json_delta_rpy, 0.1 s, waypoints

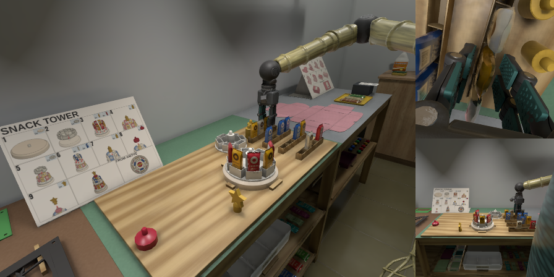R 626 -536 863, 0 0 -100, 80 -61 0, 34. Base. Camera 734 480 1246, 16 -89 -42, -99 -15 -5

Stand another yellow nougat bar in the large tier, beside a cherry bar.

{"arm": {"position": {"x": -0.4, "y": -0.1, "z": 0.0}, "rotation": {"roll": 0.1, "pitch": -0.3, "yaw": 0.0}}}
